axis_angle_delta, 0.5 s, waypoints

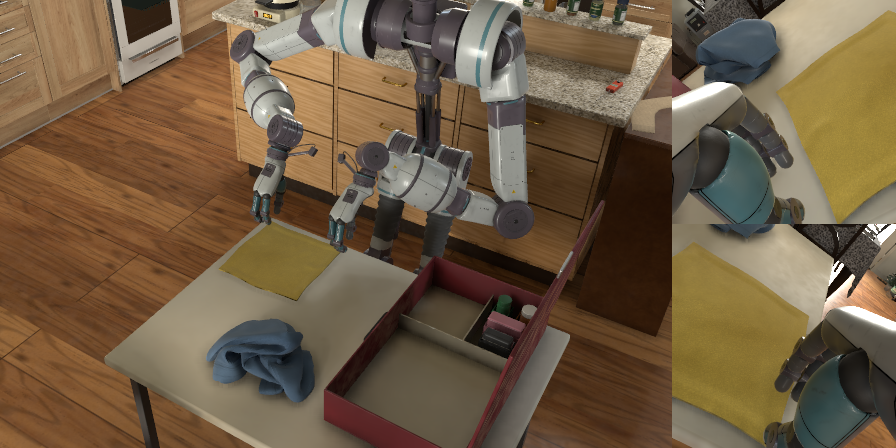R 395 -283 57, -1 0 -100, 100 -1 -1, 34, tips 21 31 153, 30 85 155, 6 85 154. L 401 -26 71, -1 2 -100, -100 0 1, 34, tips 22 -31 153, 29 -85 155, 6 -86 154. Base. Camera 1818 787 1360, -69 -41 -60, -52 86 1

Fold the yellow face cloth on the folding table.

right position: 0.0 0.1 -0.8; gripper: 3.4; thumb: 0.0 0.0 0.0; index: 0.0 0.0 0.0; middle: 0.0 0.0 0.0
left position: -1.2 -4.2 -2.2; rotation: -1.00 -0.05 -0.01 0.9; thumb: 0.0 0.0 0.1; index: 0.0 0.0 0.0; middle: 0.0 0.1 0.0
base: 0.0 0.0 0.0
